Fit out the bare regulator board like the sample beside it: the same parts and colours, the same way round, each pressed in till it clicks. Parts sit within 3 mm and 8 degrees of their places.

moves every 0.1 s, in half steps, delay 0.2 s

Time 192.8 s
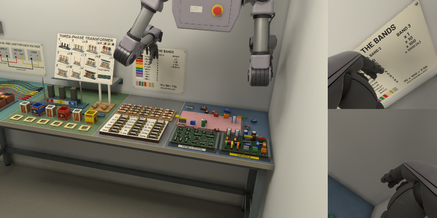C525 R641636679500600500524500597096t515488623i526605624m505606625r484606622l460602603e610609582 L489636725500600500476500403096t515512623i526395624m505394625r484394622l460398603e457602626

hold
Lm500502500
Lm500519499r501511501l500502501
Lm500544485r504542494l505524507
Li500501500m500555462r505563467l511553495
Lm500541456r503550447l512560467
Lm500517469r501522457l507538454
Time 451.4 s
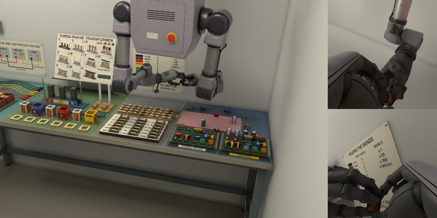C525 R538669715409540512494460591007t515530624i522561625m505545563r488543555l472541550e558641615 L533667713570550550433571522032t515477624i523430626m505430625r489460566l473462559e454641624

Lt500497500i499506500m500505500
Lt500497500i499506500m500505500
Lt500497500i499506499m500505500
Lt500496500i500501499m500505500
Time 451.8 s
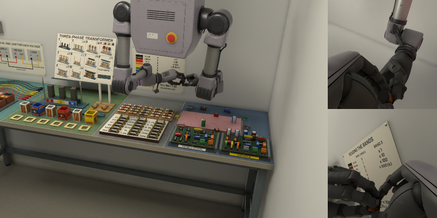C525 R538669715409540512494460591007t515530624i522561625m505545563r488543555l472541550e558641615 L533667713570550550433571522020t515472624i522437626m505437625r489460566l473462559e454641624

Lt500501500m500505500
Lt501492498i499506498m500503498
Lt503477492i499515496m500510495r500500498l500500498
Lt504468487i499518494m500514492r500500497
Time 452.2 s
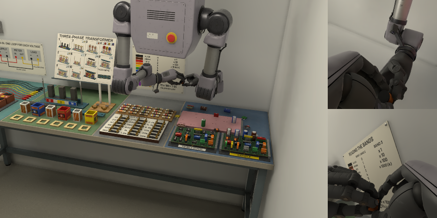C525 R538669715409540512494460591007t515530624i522561625m505545563r488543555l472541550e558641615 L533667713570550550433571522017t515471625i522438625m505440626r489460566l473462559e454641624

Ll500500497
Li499518493m500514493r500500497
Lr500500497l500500498
Ll500500498
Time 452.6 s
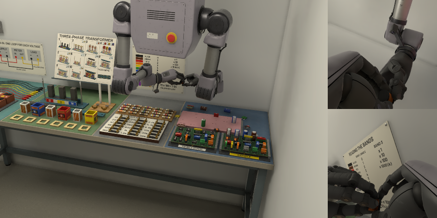C525 R538669715409540512494460591007t515530624i522561625m505545563r488543555l472541550e558641615 L533667713570550550433571522013t515468624i522440626m505441625r489460563l473462557e454641624

Lr500500497l500500498
Rt501509498i499492498
Rt501503499i500497499 Lr500499497l500499498
Rt500499500i500501500
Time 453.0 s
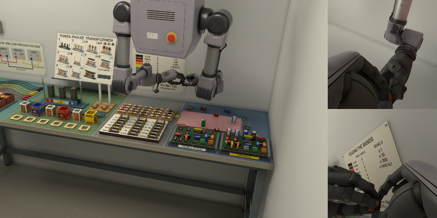C525 R538669715409540512494460591007t515530624i522561625m505545563r488543555l472541550e558641615 L533667713570550550433571522013t515468624i522440626m505441625r489460559l473462554e454641624

hold
Rt500499500i500501500 Lr500499499l500499498
hold
Rt500497500i500503500
Rt501495500i501505500m500499503r500499503l500499502 Lr500499499l500499499
Ri501505500m500499507r500499505l500499504
Rt500497500i500504500m500499509r500499506l500499504
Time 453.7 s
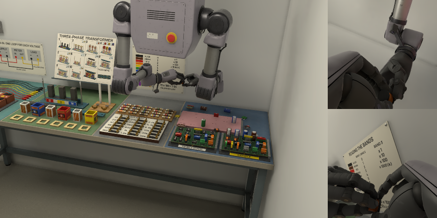C525 R538669715409540512494460591011t515528624i522564625m505545563r488543555l472541550e558641615 L533667713570550550433571522013t515468624i522440626m505441625r488458556l472461551e454641624

R502500499r500499506l500499505
R516496497499500498500m500500504r500499505l500499504
R531496497500502496500m500500503r500499504l500499504
R542518496499506487500l500499503
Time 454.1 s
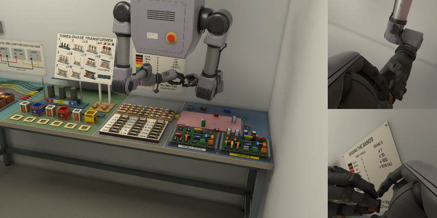C525 R538669715409540512494460591018t515523624i522570625m505543571r488541562l473539555e558641615 L533667713570550550433571522013t515468624i522440626m505441625r488457556l472460550e454641624

R542544496499508478500
R540562495498510472500
R536562497498512472500
R523540496499508483500
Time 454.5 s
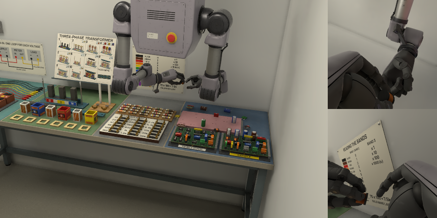C525 R546673715414548515494461592018t515523624i523570625m505543574r489540566l473538559e562641613 L533667713570550550433571522013t515468624i522440626m505441625r488457556l472460550e454641624

R508514499
hold
hold
R517492484496500486500 L483504497489498509500
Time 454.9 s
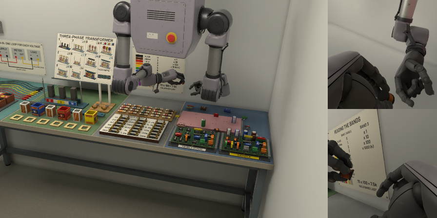C525 R551683714421559519494463593018t515523624i523570625m505543574r489540566l473538560e563641611 L533667713570550550433571522013t515468624i522440626m505441625r488457556l472460550e454641624

R535486465495500474500 L464506494479494521500
R543482454495500469500 L457506493476490524500
R542484457493500470500 L460504494476490524500t505467485i498521491m500516491
R542482461493500470500 L461504496477492526500t505464482i498523490m500518490
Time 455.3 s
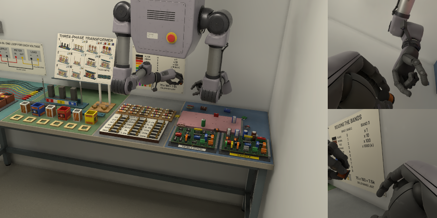C525 R555681711428567517491465593018t515523624i523570625m505543574r489540566l473538560e563642608 L529668713565559547428568515013t515468624i522440626m505441625r488457556l472460550e453640621

R541482460493498470500 L459506496477492526500t506460480i498525489m500520489
R540484458492498468500 L458508495474490525500
R538486459493500470500 L460508494474490525500
R539484460493500470500 L461506496477490526500t507460479
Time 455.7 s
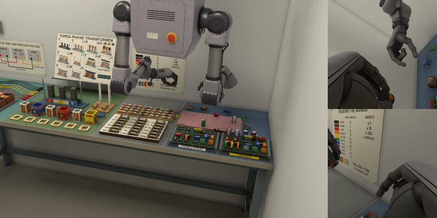C525 R565678701444582514484473595018t515523624i523570625m505543574r489540566l473538560e563642599 L520670711550578539416554499013t514468624i522440626m505441625r488457556l472460550e453640618

R541484460493498470500 L461506496477490526500
R541484460493498470500 L461506496476490524500
R540486458492498468500 L459506496476490524500
R538486459492500468500 L459508496474492525500t506463482i498524489m500519489
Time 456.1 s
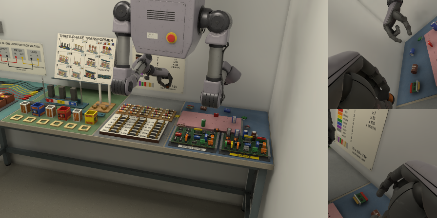C525 R573675693462592510479481596018t515523624i523570625m505543574r489540566l473538560e562642594 L511672710534590528409539486013t514468624i522440626m505441625r488457556l472460550e454640618

R539486460493500470500 L460508498475492527500t505470487i498520492m500516492
R540486458493498470500 L460508498475492527500t506466484i498522490m500517490
R537488461494498472500 L465508496478492523500t507462481i498524489m500519489
R522492477496500482500 L477506497487496515500t506463482
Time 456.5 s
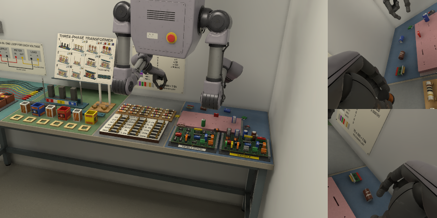C525 R584672683486599504475493597018t515523624i523570625m505543574r489540566l473538560e562642588 L500674708513599510405515473013t514468624i522440626m505441625r488457556l472460550e454641622

Lt505470487i498520492m500515492
R500500500 Lt505472488i498519492
L502500499500500500500
L500500500
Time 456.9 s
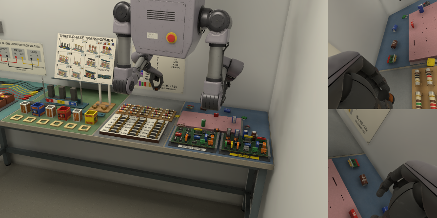C525 R590670677500600501474499597018t515523624i523570625m505543574r489540566l473538560e561641585 L495675707501600499405501468013t514468624i522440626m505441625r488457556l472460550e455641626

hold
B498499498
B491494494
B481488488
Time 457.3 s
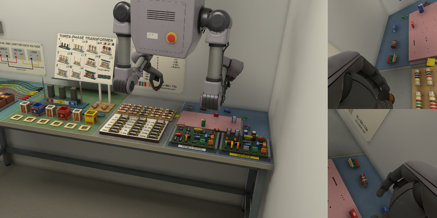C525 R590670677500600501474499597018t515523624i523570625m505543574r489540566l473538560e561641586 L495675707501600499405501468013t515468624i522440626m505441625r488457556l472460550e455641626

B471482482
B462477476
B456474472
L501500497 B451471468
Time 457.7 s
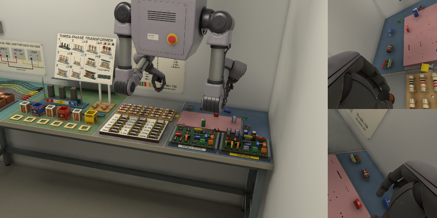C525 R593670666500600501477499597018t515523624i523570625m505543574r489540566l473538560e562641576 L500675700501600499404501472013t515468624i522440626m505441625r488457556l472460550e457641619

B446468465
B443466464
B442466464
B444467464
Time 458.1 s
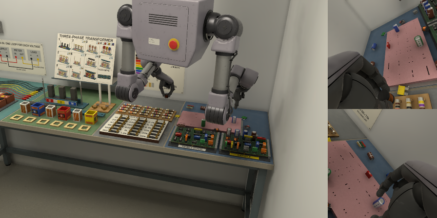C525 R602670634500600501487499599018t515523624i523570625m505543574r489540566l473538560e562641547 L512675676501600499402501481013t515468624i522440626m505441625r488457556l472460550e462641600

B448469467
B452472470
B460476474
B468480479
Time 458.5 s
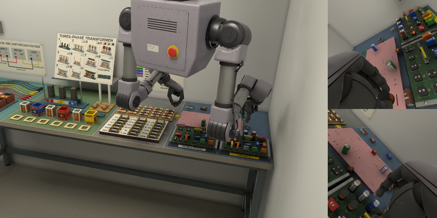C525 R609670596500600501497499600018t515523624i523570625m505543574r489540566l473538560e560641513 L524675647501600499400501491013t515468624i522440626m505441625r488457556l472460550e466641577

B477485485
B486492491
hold
hold
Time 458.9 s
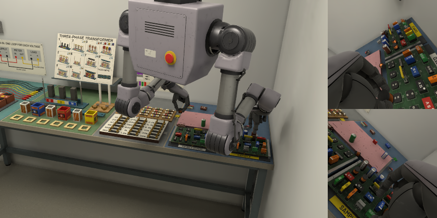C525 R611670572500600501504499600018t515523624i523570625m505543574r489540566l473538560e556641493 L529675628501600499400501498013t515468624i522440626m505441625r488457556l472460550e467641563

hold
hold
hold
hold
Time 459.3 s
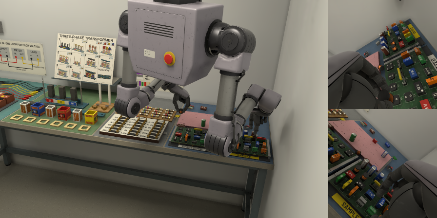C525 R611670571500600501504499600018t515523624i523570625m505543574r489540566l473538560e556641492 L530675628501600499400501498013t515468624i522440626m505441625r488457556l472460550e467641562

L499536498
L498572496
L496586495t504470487i498520491
L497580497t505466485i498523490m500517491
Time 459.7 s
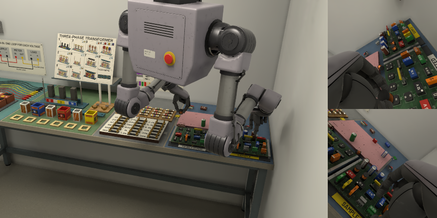C525 R611670570500600501504499600018t515523624i523570625m505543574r489540566l473538560e556641492 L530678628501600499400501498013t515468624i522440626m505441625r488457556l472460550e466641561

L499568498t504472489i498519492m500514493
L500548500
L500526500
hold
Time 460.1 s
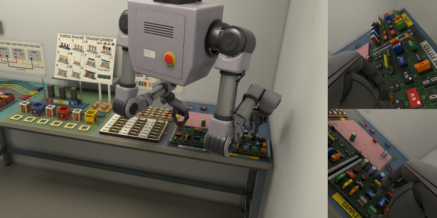C525 R611670570500600501504499600018t515523624i523570625m505543574r489540566l473538560e556641492 L529695627501600499400501498013t515469624i522440626m505441625r488457556l472460550e465641560

hold
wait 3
L501500502
hold
hold
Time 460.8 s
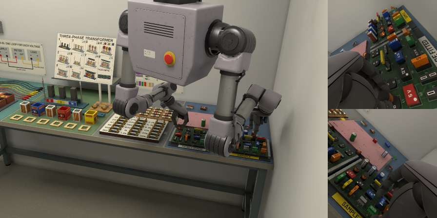C525 R611670570500600501504499600018t515523624i523570625m505543574r489540566l473538560e556641491 L529698627501600499400501498013t515469624i522440626m505442625r488457556l472460550e465641560

hold
L500508500
L500516500
L500516500
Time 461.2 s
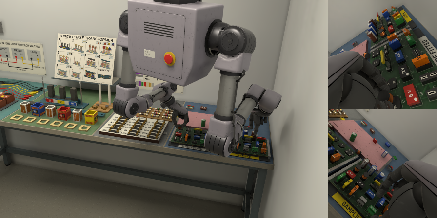C525 R611670570500600501504499600018t515523624i523570625m505543574r489540566l473538560e556641491 L529699627501600499400501498013t515469624i522440626m505442625r488457556l472460550e465641561

L500512500
L500508500
L500506500
hold
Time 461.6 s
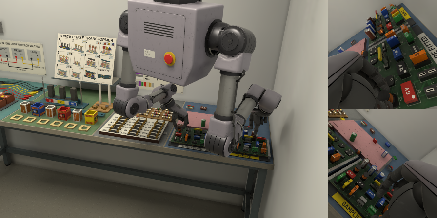C525 R611670570500600501504499600018t515523624i523570625m505543574r489540566l473538560e556641491 L529702627501600499400501498013t515469624i522440626m505442625r488457556l472460550e465641561

hold
hold
L497504499t505469487i498520492m500515492
L497508499
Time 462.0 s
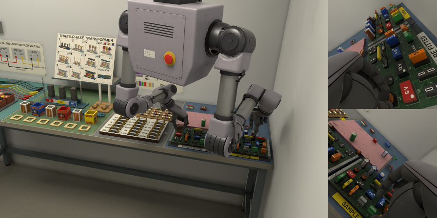C525 R611670570500600501504499600018t515523624i523570625m505543574r489540566l473538560e556641491 L529702627501600499400501498013t515469624i522440626m505442625r488457556l472460550e465641561

L497510497
L496514495t506464484i498523490m500517491
L495516494t506460480i498525488m500519489
L492520493t507457477i498527487m500521488
